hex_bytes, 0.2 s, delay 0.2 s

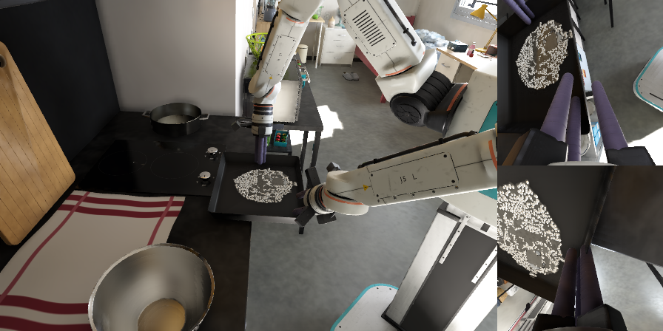R 53 558 856, -2 96 -29, -83 14 53, 9. L 161 548 620, -18 73 66, 96 28 -6, 36. Camera 570, 1 56 83, 100 -3 0

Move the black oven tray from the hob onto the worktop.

800800800800800800FF17F1800808800800800FF6
